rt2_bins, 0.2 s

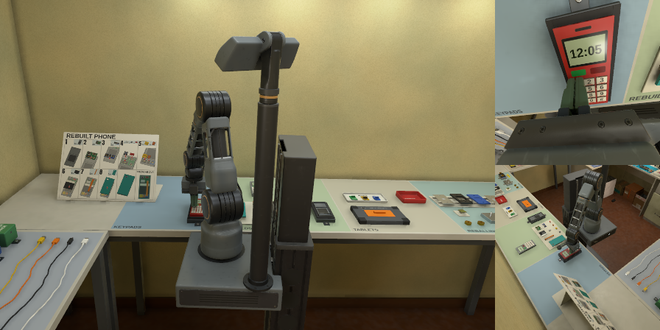R 191 -292 57, 0 0 -100, -100 -5 0, 1. Base. Camera -7 1080 735, -1 -94 -35, -100 -1 4

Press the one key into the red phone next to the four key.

0 128 128 128 128 128 128 255 128 128 128
